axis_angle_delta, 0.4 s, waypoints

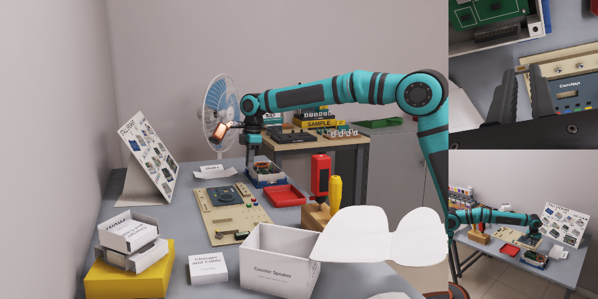R 561 -598 85, 11 -1 -99, 6 100 0, 15. Camera 998 720 515, -24 -94 -26, -96 26 -4

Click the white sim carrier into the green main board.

position: -7.6 -0.8 0.0; rotation: -0.04 0.98 -0.19 0.3; gripper: 0.0
